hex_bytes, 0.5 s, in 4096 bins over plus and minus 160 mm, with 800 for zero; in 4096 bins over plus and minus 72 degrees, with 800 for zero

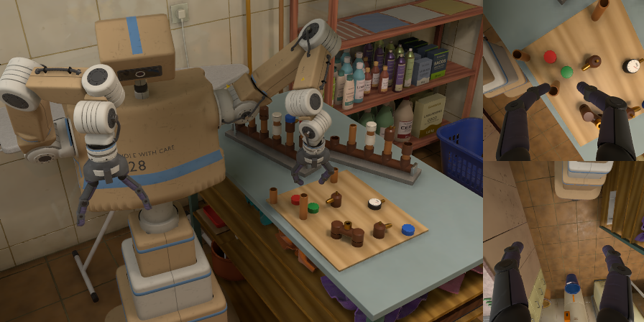R -305 710 932, 0 100 0, 94 0 35, 126, tips 0 -74 146, 0 74 147. L 175 891 1294, 2 96 29, 100 -2 0, 43, tips 0 30 146, 0 -30 147. Base. Camera 1826, -2 53 85, 100 4 0

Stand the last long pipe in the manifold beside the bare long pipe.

7FF8027FE80080080000080080080080080080072271F8B87FF81782AA8D800800800800800800800800800
